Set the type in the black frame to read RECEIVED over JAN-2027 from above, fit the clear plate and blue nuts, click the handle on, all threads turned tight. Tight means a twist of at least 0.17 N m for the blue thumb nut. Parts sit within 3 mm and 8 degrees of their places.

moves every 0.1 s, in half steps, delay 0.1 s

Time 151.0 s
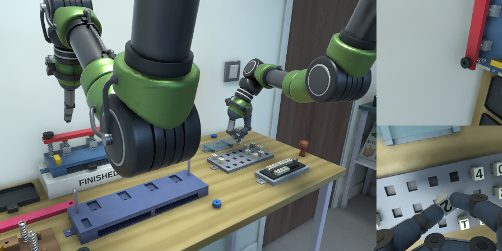C520 R550603494507599514584487553000t500496643i512519646m488478598e585534413 L424547432452555568531583455126t500575645i512426647m488426647e490537337

R552500457517404481500
R556500455519398481500
R560500451521392481500
R564500451521388481500
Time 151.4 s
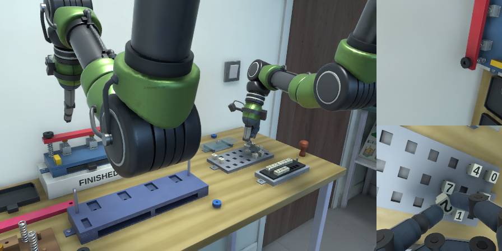C520 R558603488505596528542473587000t500496643i512519646m488478598e587537406 L424546432452555568531583455126t500575645i512426647m488426647e490537337

R566500449521386483500
R568498449521386485500
R568498451519384487500
R566498451518384489500
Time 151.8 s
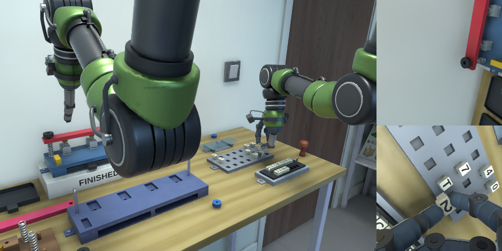C520 R569603480491591539480460589000t500496643i512519646m488478598e592540392 L424546432452555568531583455126t500575645i512426647m488426647e490537337

R564500453514386491500
R562500455512390495500
R558500459510396500500
R554500463506400502500
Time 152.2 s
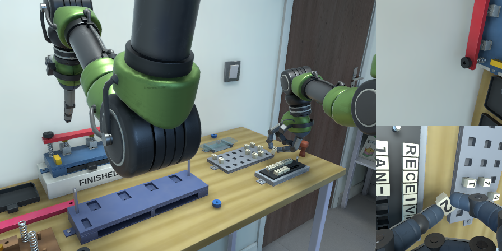C520 R579603473469589534430455555000t500496643i512519646m488478598e595540379 L424546432452555568531583455126t500575645i512426647m488426647e490537337

R549500468504408504500
R541502472502416504500
R533506478500428504500
R527512483500440504500
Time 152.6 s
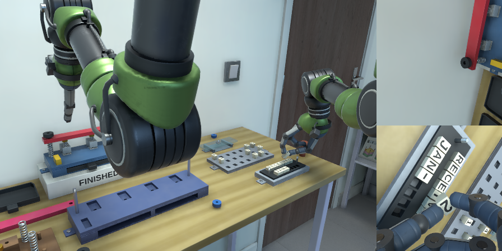C520 R586603468454587516413452512000t500496643i512519646m488478598e594540375 L424546432452555568531583455126t500575645i512426647m488426647e490537338

R520520489498456504500
R512524491498470502500
R504518496498484500500
R502510496498492500500
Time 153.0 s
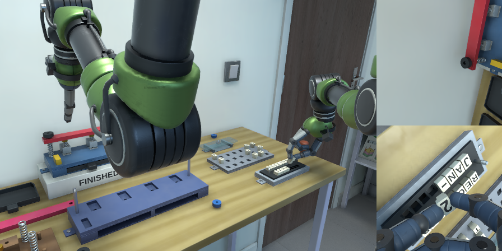C520 R589606466450586503414450491000t500496643i512519646m488478598e594540377 L424546432452555568531583455126t500575645i512426647m488426647e490537338

hold
hold
hold
R502508498500498506500
R502516500500498510500
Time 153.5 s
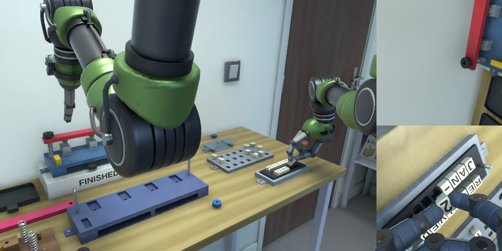C520 R589607466450586501414450490000t500496643i512519646m488478598e594540378 L424546432452555568531583455126t500575645i512426647m488426647e490537338

R502518500
R502516500500498506500
R502510498
R502508496
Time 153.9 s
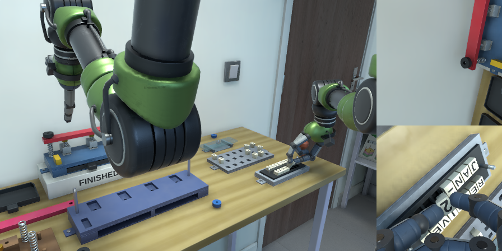C520 R589610466446584501417446489000t500496643i512519646m488478598e594540379 L424546432452555568531583455126t500575645i512426647m488426647e490537338

R504504496
R504502496500500498500
R502500498497500488500
R498498498497500476500
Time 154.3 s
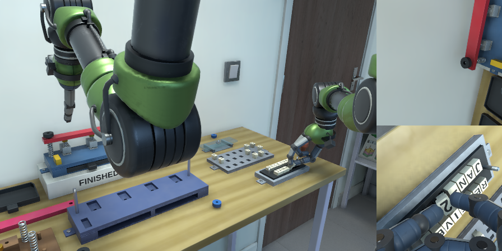C520 R590611466445584500417446488000t500496643i512519646m488478598e594540379 L424546432452555568531583455126t500575645i512426647m488426647e490537338

R492496500494500464500
R488496501492500456500
R484498503492500452500
R484500503492500452500
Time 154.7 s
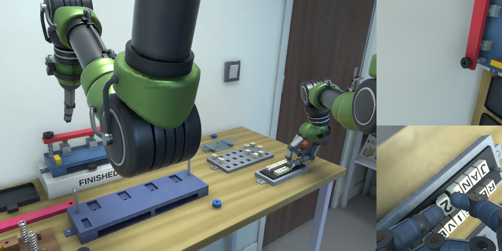C520 R589611466460592497409460490000t500496643i512519646m488478598e594540380 L424546432452555568531583455126t500575645i512426647m488426647e490537338

R488500501494500466500
R494498500
R498498498500500494500
hold
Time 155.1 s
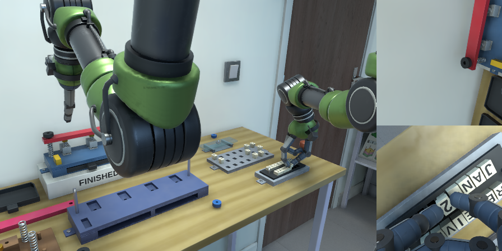C520 R587611466481598494402480491000t500496643i512519646m488478598e594540383 L424547432452555568531583455126t500575645i512426647m488426647e490537338

hold
hold
Rt500492503i500503500
Rt500488505i500505500
